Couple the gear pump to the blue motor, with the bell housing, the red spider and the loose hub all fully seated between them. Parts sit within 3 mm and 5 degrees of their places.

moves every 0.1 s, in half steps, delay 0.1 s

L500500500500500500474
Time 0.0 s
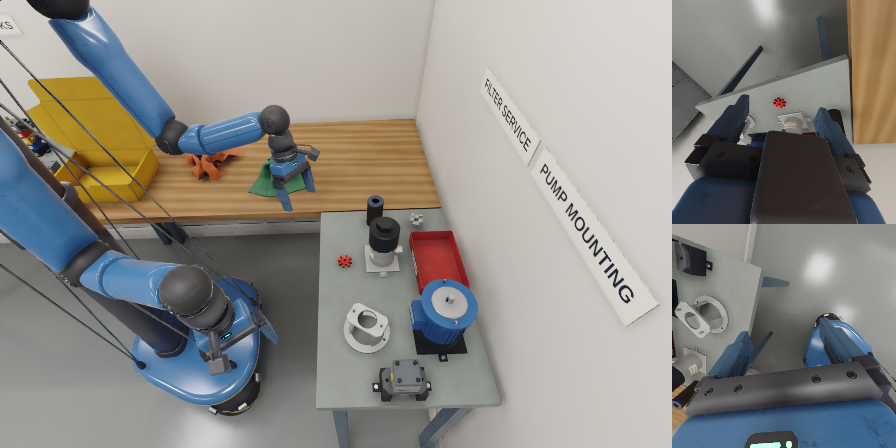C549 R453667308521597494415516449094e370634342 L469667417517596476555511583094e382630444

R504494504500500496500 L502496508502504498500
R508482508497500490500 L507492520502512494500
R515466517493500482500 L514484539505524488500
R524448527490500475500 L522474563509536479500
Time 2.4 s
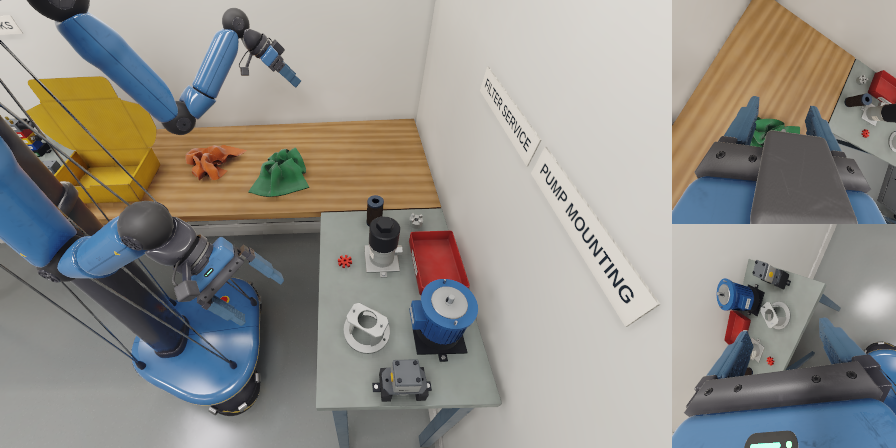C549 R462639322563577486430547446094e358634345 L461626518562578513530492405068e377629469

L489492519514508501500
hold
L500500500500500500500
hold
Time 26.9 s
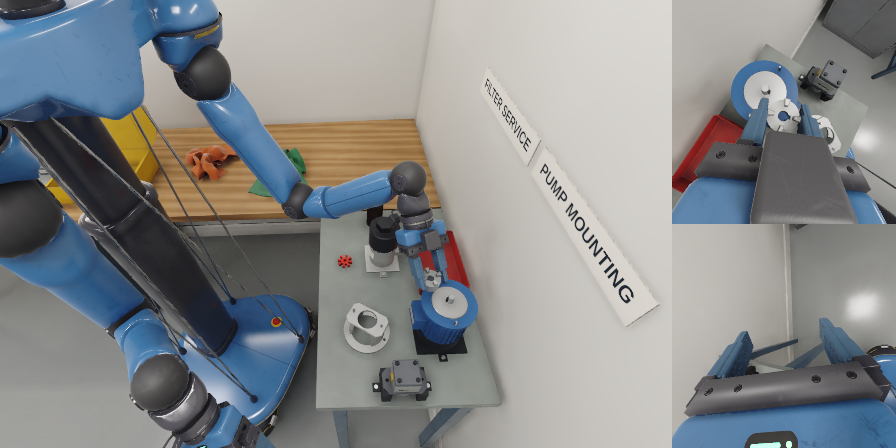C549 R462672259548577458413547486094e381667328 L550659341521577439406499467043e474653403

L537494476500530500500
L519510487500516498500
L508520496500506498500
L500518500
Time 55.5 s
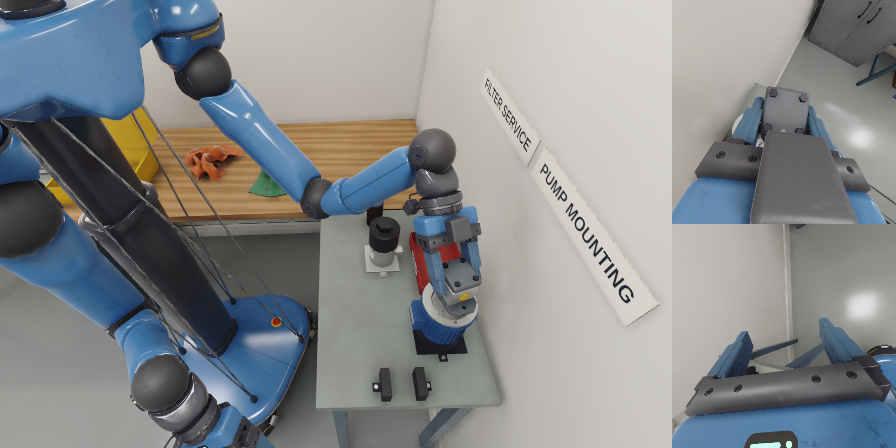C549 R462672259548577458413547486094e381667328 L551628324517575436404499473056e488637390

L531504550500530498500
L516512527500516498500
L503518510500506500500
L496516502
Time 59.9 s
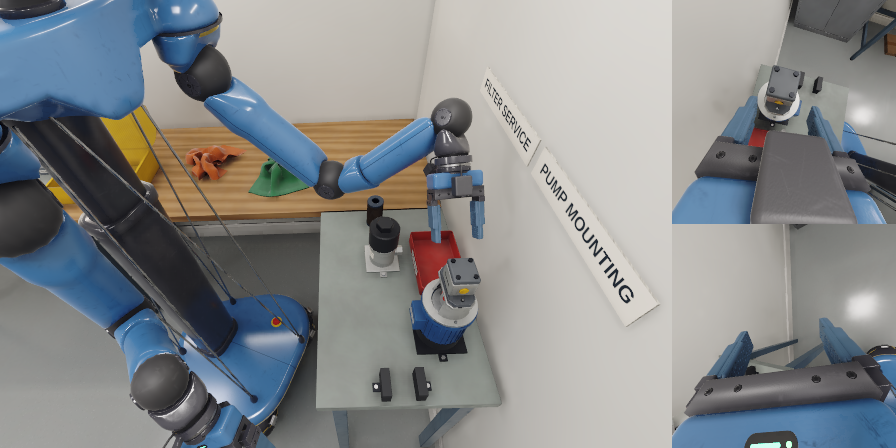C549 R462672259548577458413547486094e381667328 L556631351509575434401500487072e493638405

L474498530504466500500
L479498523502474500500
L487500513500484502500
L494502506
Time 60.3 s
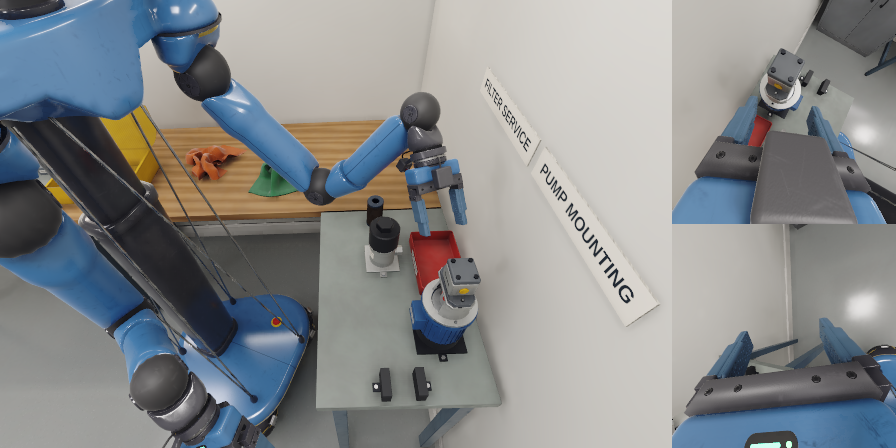C549 R461671259548577458413547486094e381667328 L551631357523576439406500465072e486645406

L500500502502498500500
hold
hold
hold
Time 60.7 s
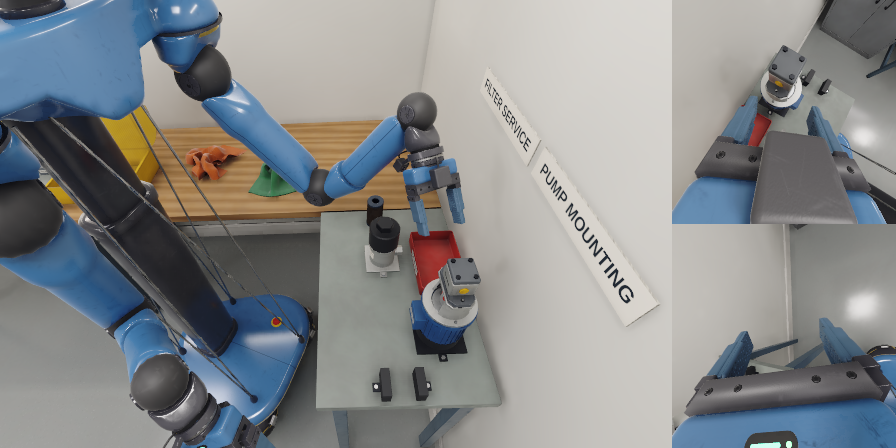C549 R462672259548577458413547486094e381667328 L551631357524577440407500463072e485646406

hold
hold
hold
hold
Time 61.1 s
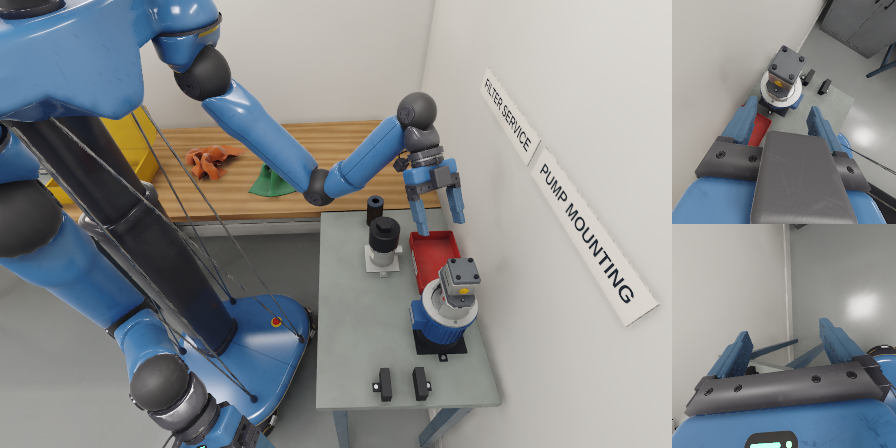C549 R462672259548577458413547486094e381667328 L551631357524577440407500463072e485645406

hold
hold
hold
hold
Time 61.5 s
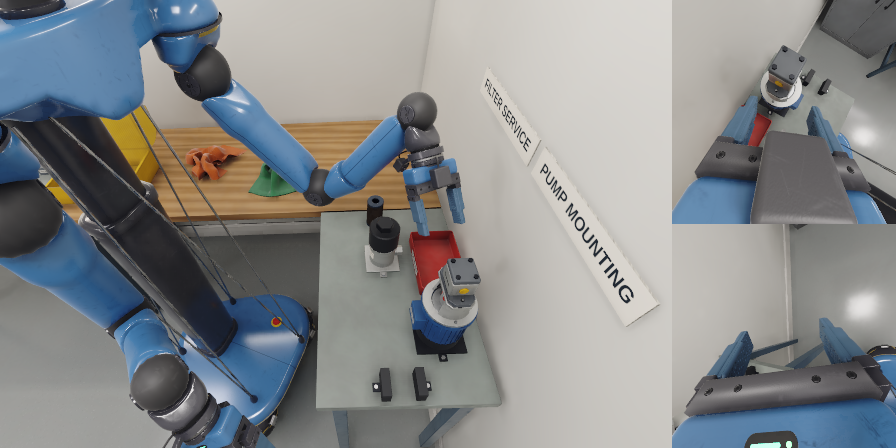C549 R462672259548577458413547486094e381667328 L551631357524577440407500463072e485645406

done
